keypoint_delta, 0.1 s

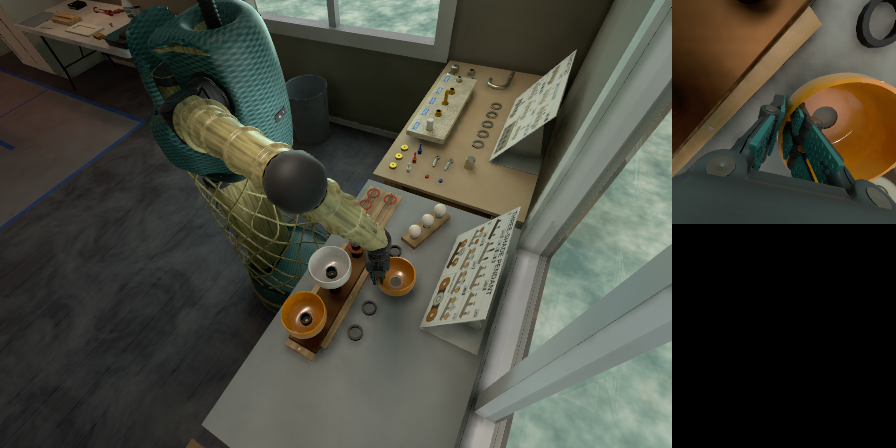R 45 1088 574, 0 100 0, 100 0 0, 10. Base. Camera 1144, -8 80 60, 100 10 0

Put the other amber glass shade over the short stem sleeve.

R499486501512501499492501499
